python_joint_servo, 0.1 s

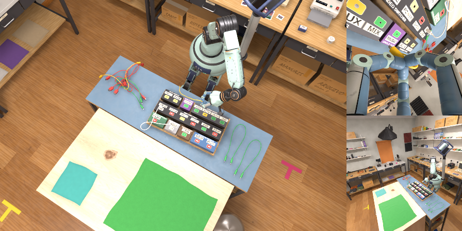R joints -43 21 101 -46 77 134, 405 170 180, 23 -63 -74, 27 -69 67, 0, tips 0 -7 131, 8 3 135, -8 2 135. Torso joints 255. Base. Camera 1095 351 1626, -34 -18 -92, -52 85 2
arm.servo_j([-0.749, 0.365, 1.768, -0.795, 1.346, 2.335])
arm.gripper.move(0.000)
arm.move_thumb(0.000, -0.007, 0.131)
arm.move_index(0.008, 0.003, 0.135)
arm.move_middle(-0.008, 0.002, 0.135)
torso.move(0.255)
base.move(0.000, 0.000, 0.000)

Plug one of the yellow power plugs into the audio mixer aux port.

arm.servo_j([-0.776, 0.500, 1.719, -0.813, 1.341, 2.421])
arm.gripper.move(0.026)
arm.move_thumb(0.000, 0.012, 0.114)
arm.move_index(-0.022, -0.013, 0.098)
arm.move_middle(0.023, -0.013, 0.097)
